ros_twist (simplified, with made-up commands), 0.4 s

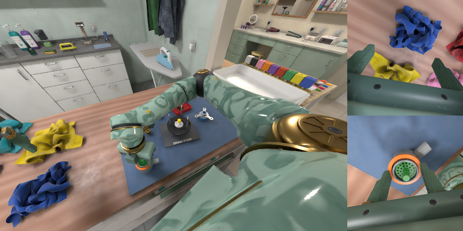R 354 -79 69, 0 0 -100, -80 -60 0, 56. L 525 222 206, 0 0 -100, 0 100 0, 110. Base. Head -40 46. Camera 132 -51 516, 54 -44 -72, -64 -77 0

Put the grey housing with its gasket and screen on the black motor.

right_twist: {linear: {x: 0.003, y: 0.000, z: 0.001}, angular: {x: 0.00, y: -0.01, z: 0.00}}
right_gripper: {position: 0.036}
left_twist: {linear: {x: 0.000, y: 0.000, z: 0.000}, angular: {x: 0.00, y: 0.00, z: 0.00}}
left_gripper: {position: 0.110}
cmd_vel: {linear: {x: 0.000, y: 0.000}, angular: {z: 0.000}}
head: {pan: 0.00, tilt: 0.00}
